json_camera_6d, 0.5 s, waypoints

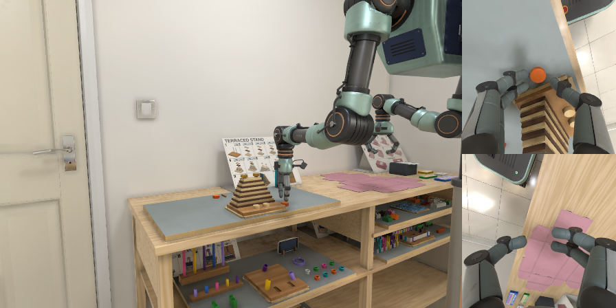R 686 -1 1234, 2 99 10, -76 -5 64, 35, tips 0 -26 130, 12 26 131, -12 25 131. L 210 161 1048, 1 100 10, -4 10 -99, 34, tips 0 26 145, 12 -25 146, -12 -25 147. Base. Camera 326, -2 -99 -10
{"right": {"position": [0.686, -0.001, 1.234], "rotation": [-0.644, 0.087, -0.760, -0.765, -0.052, 0.642], "gripper": 0.035, "thumb": [0.000, -0.026, 0.130], "index": [0.012, 0.026, 0.131], "middle": [-0.012, 0.025, 0.131]}, "left": {"position": [0.210, 0.161, 1.048], "rotation": [0.999, -0.010, -0.041, -0.040, 0.097, -0.994], "gripper": 0.034, "thumb": [0.000, 0.026, 0.145], "index": [0.012, -0.025, 0.146], "middle": [-0.012, -0.025, 0.147]}, "base": [0.000, 0.000, 0.000]}

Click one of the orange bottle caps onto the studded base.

{"right": {"position": [0.686, 0.000, 1.234], "rotation": [-0.644, 0.087, -0.760, -0.765, -0.052, 0.642], "gripper": 0.035, "thumb": [0.000, -0.026, 0.130], "index": [0.012, 0.025, 0.131], "middle": [-0.012, 0.025, 0.131]}, "left": {"position": [0.210, 0.182, 1.051], "rotation": [0.999, -0.010, -0.041, -0.040, 0.097, -0.994], "gripper": 0.034, "thumb": [0.000, 0.026, 0.145], "index": [0.012, -0.025, 0.146], "middle": [-0.012, -0.025, 0.147]}, "base": [0.000, 0.000, 0.000]}
